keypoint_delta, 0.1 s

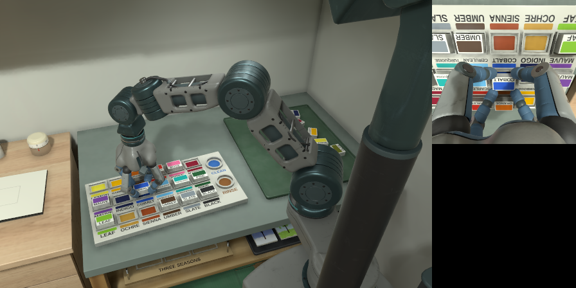R -207 723 737, 0 100 0, -92 0 39, 43, tips 0 -31 157, 30 0 157, 0 31 157, -31 0 157. Base. Camera 774, 0 62 79, 100 0 0

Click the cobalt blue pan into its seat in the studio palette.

R500508500486500506513500494t500510496i482500493m500483493r518500492 B500500500
